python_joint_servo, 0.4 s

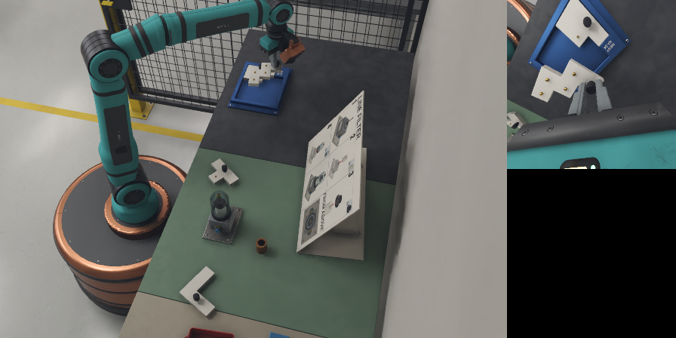R joints -41 1 95 0 83 74, 524 397 989, 0 0 -100, 56 83 -1, 17. Base. Camera 899 -1000 2285, -20 57 -80, 96 28 -4
arm.servo_j([-0.708, 0.022, 1.665, -0.002, 1.457, 1.297])
arm.gripper.move(0.017)
base.move(0.000, 0.000, 0.000)

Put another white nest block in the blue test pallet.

arm.servo_j([-0.758, 0.065, 1.741, 0.002, 1.329, 1.510])
arm.gripper.move(0.001)
